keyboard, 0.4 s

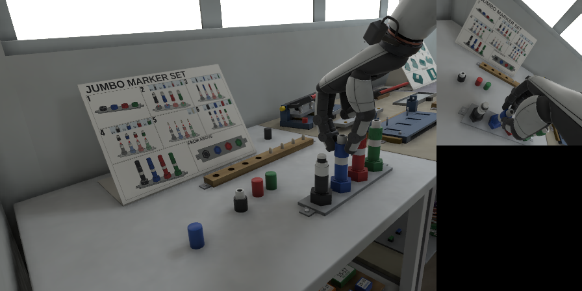R 229 207 560, 0 100 0, -47 0 88, 16, tips 22 49 176, 34 85 178, 8 86 178, -15 61 80, -31 59 72. Base. Camera 1167, -3 32 95, 100 10 0

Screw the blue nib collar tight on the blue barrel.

> a1 e22 x15
